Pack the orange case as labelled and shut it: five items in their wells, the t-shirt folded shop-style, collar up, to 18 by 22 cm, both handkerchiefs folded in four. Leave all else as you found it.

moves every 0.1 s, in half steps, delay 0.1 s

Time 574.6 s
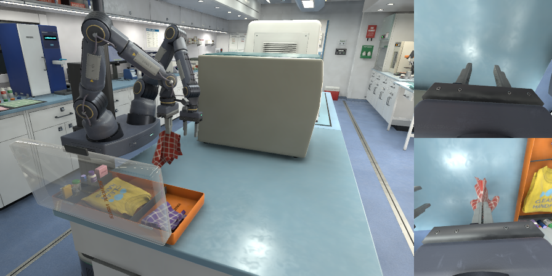C520 R457587528496600502462500407002e402484497 L480610573497600493407500538050e458487615

R531518490505500512500
R545542483503500508500
R545546481502500504500
R541548483
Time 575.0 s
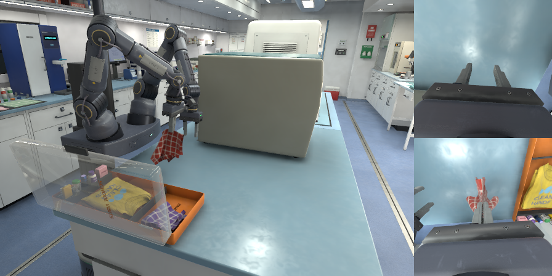C520 R465592525488599505463500407002e414490494 L480610573497600493407500538050e458487615

R541552483
R541554483498500496500
R539556485
R537558486498500496500
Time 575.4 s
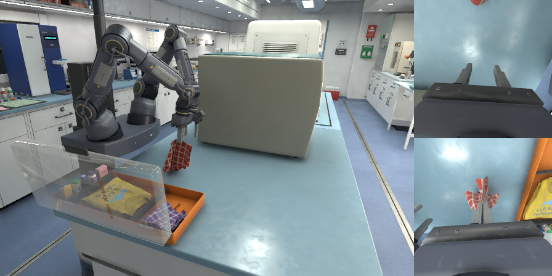C520 R473603522488599505463500407002e424497494 L480610573497600493407500538050e458487615

R537556484498500496500
R537556484498500494500
R539556485497500492500
R541554485497500490500
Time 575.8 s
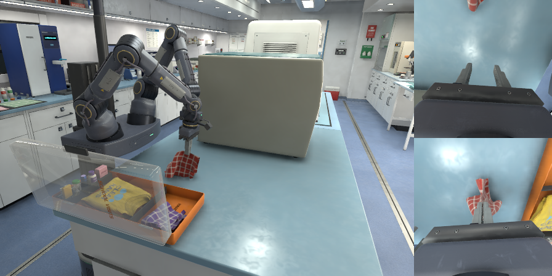C520 R482616518491600504463500407002e434506494 L480610573497600493407500538050e458487615

R539552485497500490500
R535546486497500492500
R531540488497500492500
R523528491498500494500
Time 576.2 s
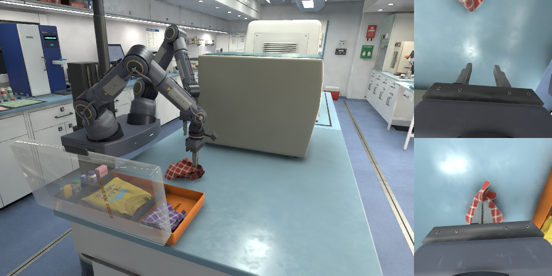C520 R491628515498600501463500407002e440513495 L480610573497600493407500538050e458487615

R512518493498500496500
R506508494
R500502500
hold
